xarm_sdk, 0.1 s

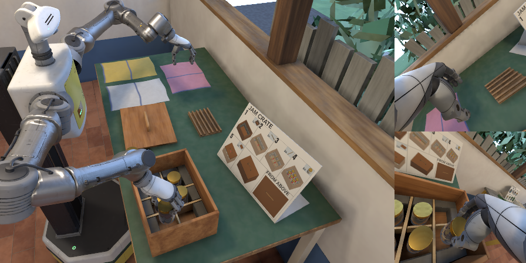R 425 -444 164, 0 0 -100, 91 -40 0, 49, tips 13 17 134, 25 81 135, 6 84 135, -11 77 131. L 598 288 294, 0 0 -100, -100 -10 0, 69, tips 12 -8 134, 25 -94 136, 6 -94 135, -11 -94 131. Base. Camera 405 -1022 1046, 15 72 -68, 98 -19 2
right.set_servo_cartesian([424.9, -443.9, 164.0, 179.9, -0.3, 66.1])
right.set_gripper_position(406)
right.move_thumb(13.0, 16.8, 134.0)
right.move_index(24.6, 81.1, 135.3)
right.move_middle(5.9, 83.9, 135.2)
right.move_ring(-11.2, 77.2, 131.0)
left.set_servo_cartesian([598.2, 288.3, 293.9, 180.0, 0.3, -84.5])
left.set_gripper_position(570)
left.move_thumb(11.6, -8.1, 134.0)
left.move_index(24.5, -93.8, 135.6)
left.move_middle(6.3, -93.8, 135.5)
left.move_ring(-11.4, -94.4, 131.2)
base.move(0.0, 0.0, 0.0)

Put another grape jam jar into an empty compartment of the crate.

right.set_servo_cartesian([425.2, -444.3, 157.2, 179.8, -0.2, 65.9])
right.set_gripper_position(285)
right.move_thumb(15.0, 46.8, 127.0)
right.move_index(22.8, 64.0, 131.4)
right.move_middle(6.4, 73.6, 132.2)
right.move_ring(-11.2, 73.9, 130.5)
left.set_servo_cartesian([598.3, 288.4, 293.7, 180.0, 0.2, -84.5])
left.set_gripper_position(568)
left.move_thumb(11.6, -7.3, 133.9)
left.move_index(24.3, -93.8, 135.6)
left.move_middle(6.3, -93.6, 135.4)
left.move_ring(-11.4, -94.5, 131.2)
base.move(0.1, 0.0, 0.0)
